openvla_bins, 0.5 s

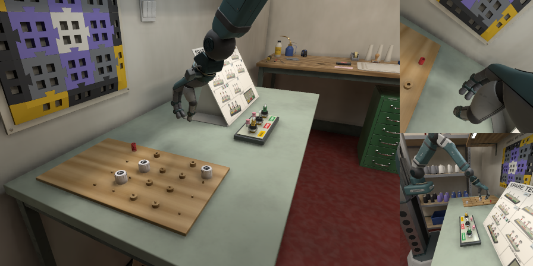R -44 -52 751, -1 91 41, -67 -31 67, 24, tips 15 28 124, 24 67 126, 6 66 126. Base. Camera 375, 0 -91 -42

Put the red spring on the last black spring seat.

42 147 108 130 97 111 63 128 128 128 128 128 128 128 128 128 128 128 128
